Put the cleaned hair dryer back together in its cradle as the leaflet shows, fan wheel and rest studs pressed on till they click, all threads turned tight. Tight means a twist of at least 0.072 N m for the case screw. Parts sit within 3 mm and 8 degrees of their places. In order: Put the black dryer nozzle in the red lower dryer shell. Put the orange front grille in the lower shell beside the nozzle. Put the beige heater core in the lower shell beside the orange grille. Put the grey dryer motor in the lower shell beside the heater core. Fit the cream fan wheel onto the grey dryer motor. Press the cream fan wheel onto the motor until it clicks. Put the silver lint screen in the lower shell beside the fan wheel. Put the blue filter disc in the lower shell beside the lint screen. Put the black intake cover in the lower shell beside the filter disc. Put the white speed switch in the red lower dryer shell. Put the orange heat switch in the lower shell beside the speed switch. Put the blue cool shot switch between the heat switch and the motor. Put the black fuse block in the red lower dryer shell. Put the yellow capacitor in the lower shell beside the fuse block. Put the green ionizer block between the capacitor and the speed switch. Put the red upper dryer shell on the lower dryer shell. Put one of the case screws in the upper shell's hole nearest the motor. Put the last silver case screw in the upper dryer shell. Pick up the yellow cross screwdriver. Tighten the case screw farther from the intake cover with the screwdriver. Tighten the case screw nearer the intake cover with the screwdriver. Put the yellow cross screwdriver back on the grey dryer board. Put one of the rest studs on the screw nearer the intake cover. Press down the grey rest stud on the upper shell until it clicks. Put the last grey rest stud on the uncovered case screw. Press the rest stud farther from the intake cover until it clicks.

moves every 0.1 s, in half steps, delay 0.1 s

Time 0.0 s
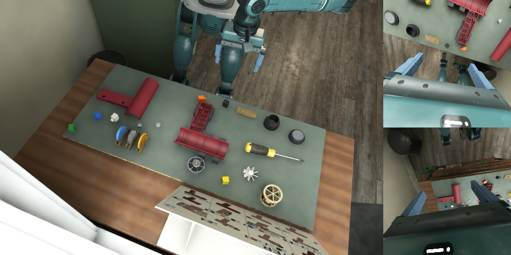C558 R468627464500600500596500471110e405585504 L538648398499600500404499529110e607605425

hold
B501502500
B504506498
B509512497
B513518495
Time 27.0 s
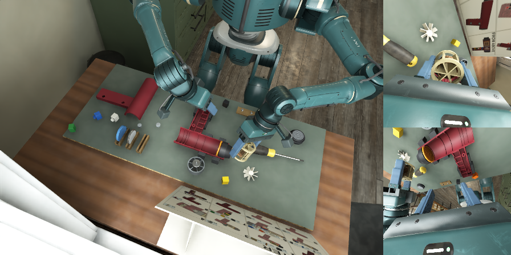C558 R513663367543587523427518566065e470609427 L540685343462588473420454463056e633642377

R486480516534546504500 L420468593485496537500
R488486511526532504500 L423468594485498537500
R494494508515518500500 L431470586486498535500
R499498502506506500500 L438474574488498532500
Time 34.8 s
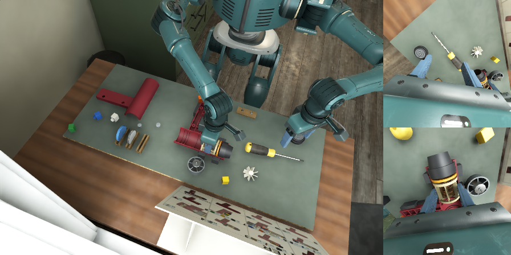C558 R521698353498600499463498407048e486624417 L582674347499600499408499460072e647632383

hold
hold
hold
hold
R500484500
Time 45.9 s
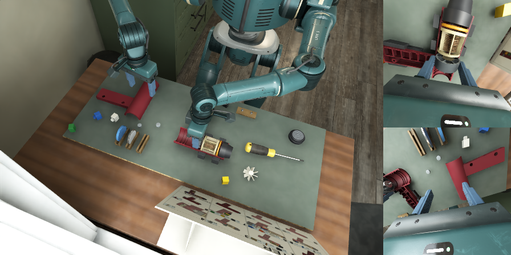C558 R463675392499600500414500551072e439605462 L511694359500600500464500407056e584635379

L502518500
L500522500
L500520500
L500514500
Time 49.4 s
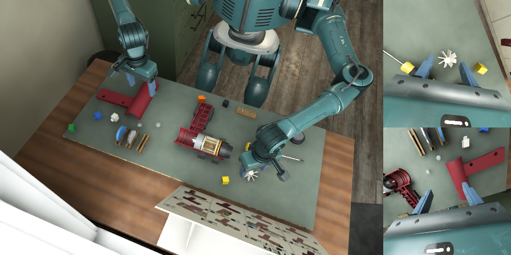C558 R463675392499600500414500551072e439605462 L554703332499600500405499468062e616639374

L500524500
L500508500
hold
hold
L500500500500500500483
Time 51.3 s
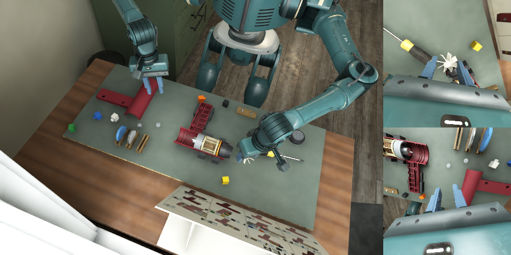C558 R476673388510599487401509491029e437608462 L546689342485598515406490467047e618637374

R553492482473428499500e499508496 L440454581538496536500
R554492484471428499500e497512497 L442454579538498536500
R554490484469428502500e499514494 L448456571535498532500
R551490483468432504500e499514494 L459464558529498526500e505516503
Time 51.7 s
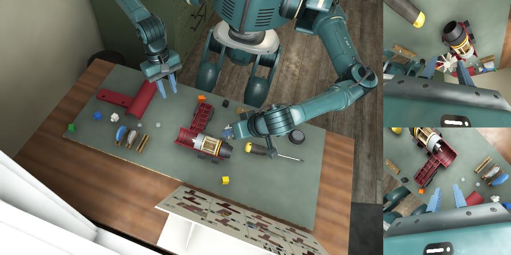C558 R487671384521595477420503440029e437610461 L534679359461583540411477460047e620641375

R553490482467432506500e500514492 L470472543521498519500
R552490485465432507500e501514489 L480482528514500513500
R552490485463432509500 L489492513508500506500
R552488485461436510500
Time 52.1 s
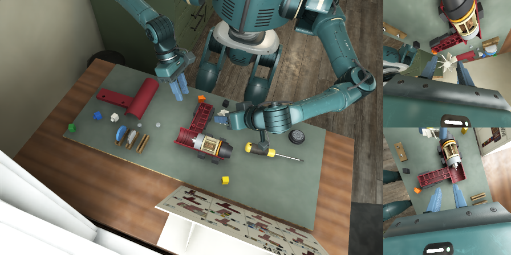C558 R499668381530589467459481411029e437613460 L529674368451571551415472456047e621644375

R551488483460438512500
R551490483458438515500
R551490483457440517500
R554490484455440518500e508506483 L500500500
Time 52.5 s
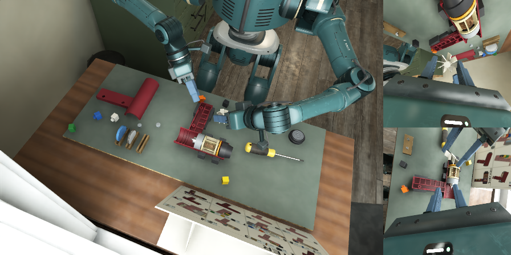C558 R510666377539582458505452412029e437616457 L528674368451570551415472456047e621644375

R550490485457446517500
R544490487459452517500
R534492489467462515500
R523494494476476510500
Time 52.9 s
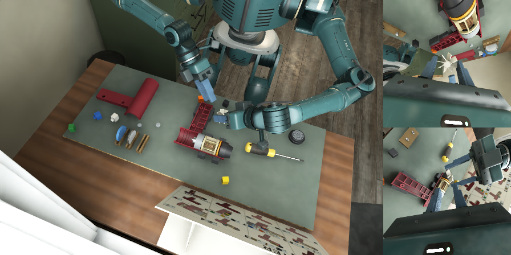C558 R520664374547573451542432440029e439618453 L528674368451570551415472456047e621644375

R514496497487488505500
hold
hold
hold
R504508493
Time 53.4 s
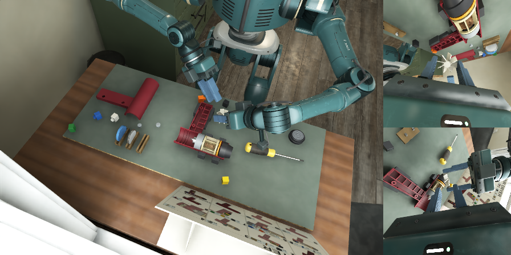C558 R523664373548571449549429449029e440618452 L528674368451570551415472456047e621644375

R513518486
R520526480500498500500
R519528479
R518526481
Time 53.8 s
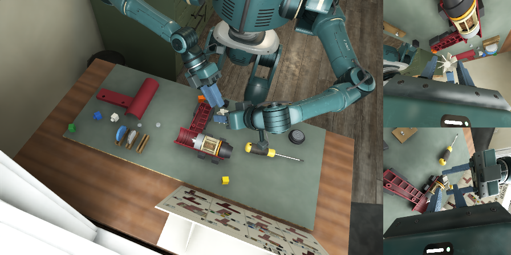C558 R525667371549571449549429449029e442620449 L528674368451571551415472456047e621644375

R515522486
R508512492
hold
hold
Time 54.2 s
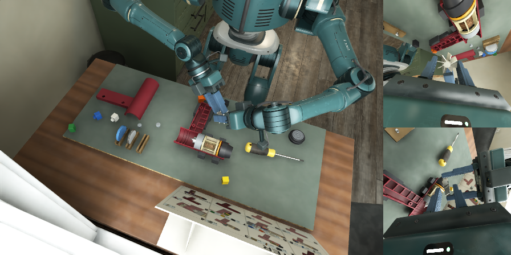C558 R528671368549571449550429449029e444622445 L528674368451570551415472456047e621644375

R500500500500500498481
hold
R500500500500500500500
hold
R500498500500500500497
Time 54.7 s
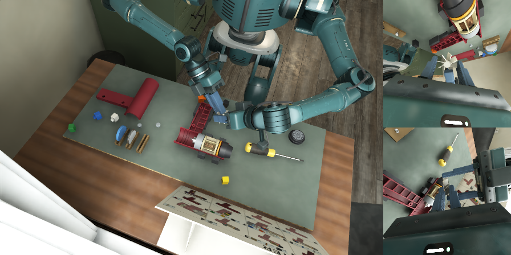C558 R528672368549571449549429449012e444622445 L528674368451570551415472456047e621644375

hold
hold
L500502500500500500516
hold
hold
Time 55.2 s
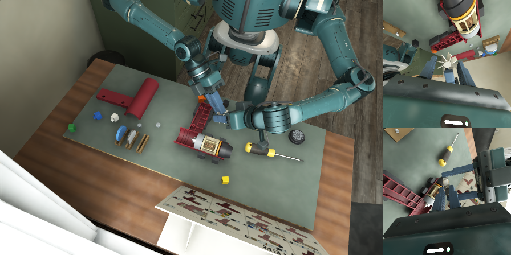C558 R528671368549571449549429449011e444622445 L528674368451570551415472456054e621644375

R500500500
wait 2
L507490494
L515478486
L527464477494502500500
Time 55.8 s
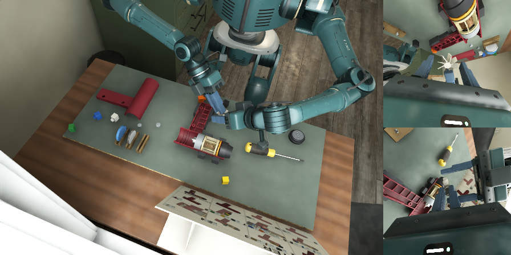C558 R528671368549570449549429449011e444622445 L529673367451570551415472456063e621644375

L535460477487506499473
L534480495470514497500
L528506520455520493500
L522524536450524490500
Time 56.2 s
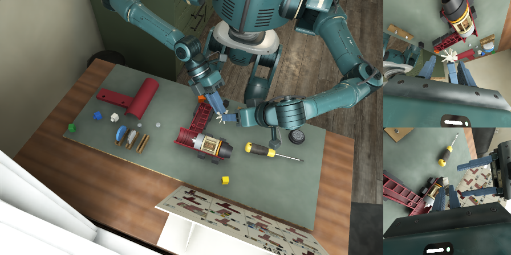C558 R528671368549571449549429449011e444622445 L535667364454576545412468463049e625639375

L516530539449526488500
R496502499509510496500 L516532539449530486500
R491504496521522493500 L517528541450530484500
R484506494534538487500e510486491 L517528543454532481500
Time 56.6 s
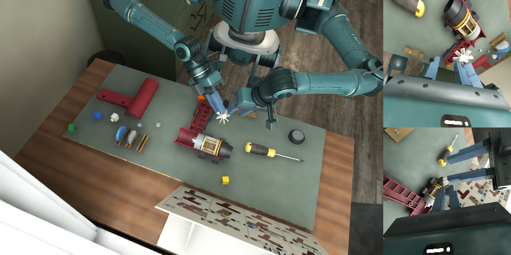C558 R528672368549571450547430446011e444622445 L539673372467592521406467493036e630636376

R478508493543550483500e514484488 L517528541455532478500
R475512492549558481500e512488489 L516526539459532475500
R476510494547560482500e515488486 L513522536463528476500
R476510494546564484500e515482488 L511518528472522480500
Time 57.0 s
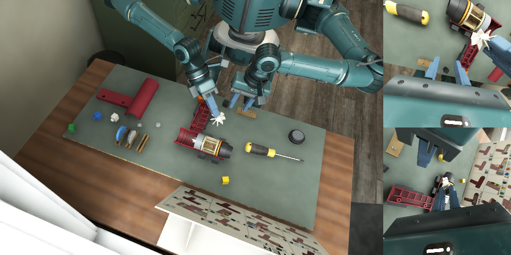C558 R523673366541580456516446417011e446620442 L543679380483598494404485524036e627632376

R474510494546566486500e519482485 L507512519482514486500
R474512494543568489500e521482484 L504506509492508492500
R476510494541570490500e521484484
R476510494539570492500e523484484 L500500502500500500500
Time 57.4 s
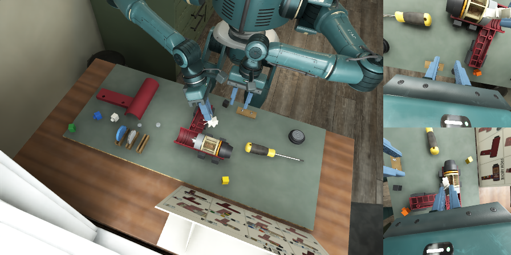C558 R518675365531589466468476408011e450616439 L545682385492598481407500536036e622629375

R475510492536570495500
R473510492534572497500 L500500500
R474510494532574498500
R474508494529574501500
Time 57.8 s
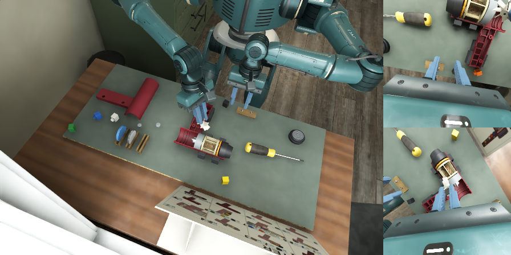C558 R512678364521595477425501434011e455613435 L545682385492598480407500537036e622629375

R474508494528576503500
R476508494526576506500
R476512494525578508500
R476518494521574511500
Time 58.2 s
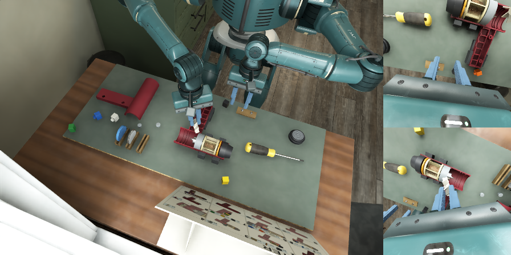C558 R507679362511599487403508478011e462611431 L545682385492598481407500536036e622629375

R476530494518568512500e536502478
R484544496510548508500e526510481
R491554498505526505500
R496554501502510501500
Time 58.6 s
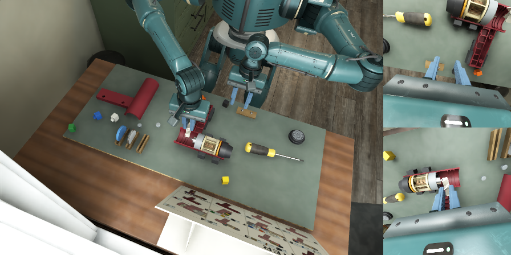C558 R502685361500600498405500532011e468612427 L545682385492598481407500536036e622630375

R500542500
R500524500
hold
hold
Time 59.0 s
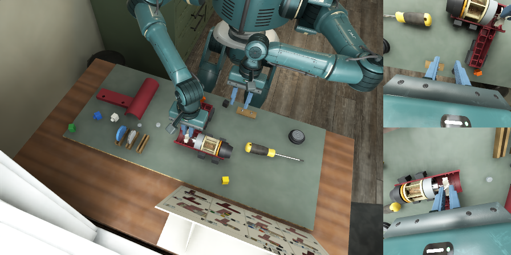C558 R502694361499600500407499536011e469616425 L545682385492598481407500537036e622629375

hold
hold
R500504500500502502500 L485504506
R500508498500504502500 L468512512
R500512498499504502500 L445520520
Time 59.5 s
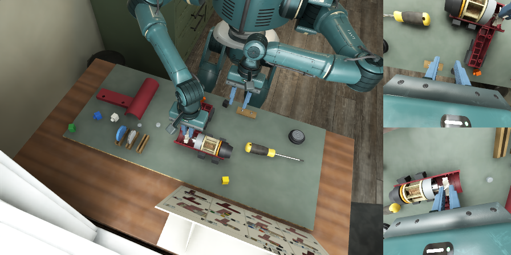C558 R502695361498600500407499537011e469616425 L543682386492598481407500537036e620630375

R500510500499504502500 L428528527
R506506499 L412534535
R512502497 L408538536
R513500495 L425546529
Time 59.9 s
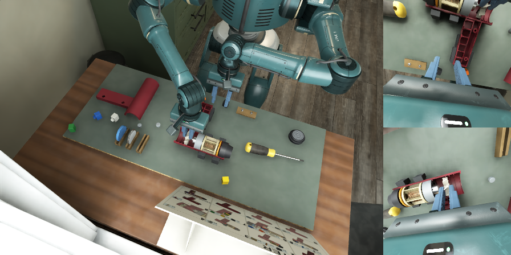C558 R502696361497600499408498539011e470617424 L527688392493598481407500536036e604632374

R511500495 L453552518
R508500498 L477546508
R504500499 L494538501
L500530500
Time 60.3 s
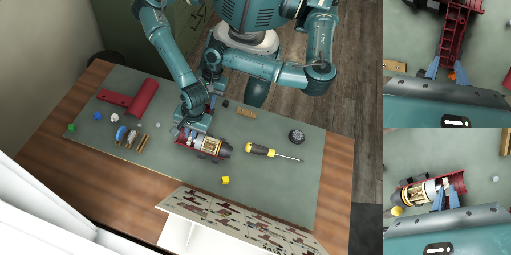C558 R504696360497600499408498539011e472617424 L518698395493598481407500536036e591638377

L502528500
L502530500
hold
hold
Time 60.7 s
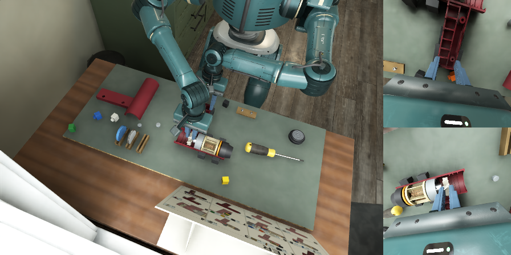C558 R504696360497600499408498539011e472617423 L518699395492598480407499536036e591639377

hold
hold
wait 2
R497500497
hold
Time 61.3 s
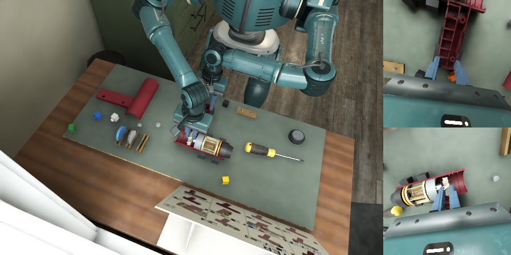C558 R504696360497600499408498539011e472618423 L518699395492598480407500536036e591639377

hold
hold
R498502499500500500509
hold
hold
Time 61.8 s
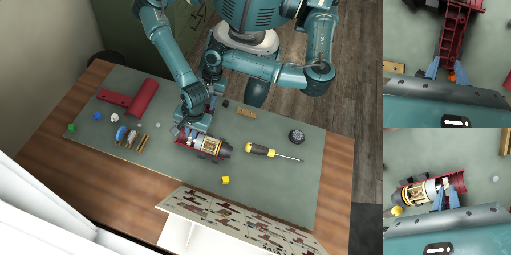C558 R504696360497600499408498539015e472618423 L518699395492598480407500536036e591639377

R499502496
hold
hold
hold
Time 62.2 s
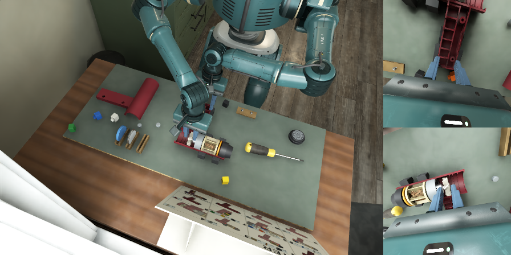C558 R504696360497600499408498539020e472618423 L518699395492598480407500536036e591639377

hold
hold
R500504498
hold
